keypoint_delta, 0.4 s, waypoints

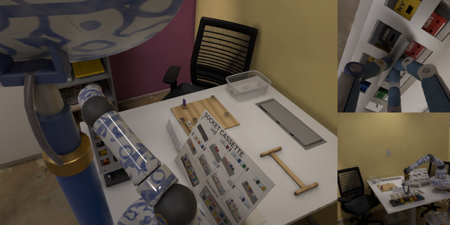R -316 849 857, 0 100 0, 92 -1 38, 0, tips 0 -11 146, 5 4 146, -5 4 145. Base. Camera 962, -1 64 77, 100 2 0

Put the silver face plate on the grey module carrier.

R504504500484501493515501505t500520488i477485480m522486482 B500500500
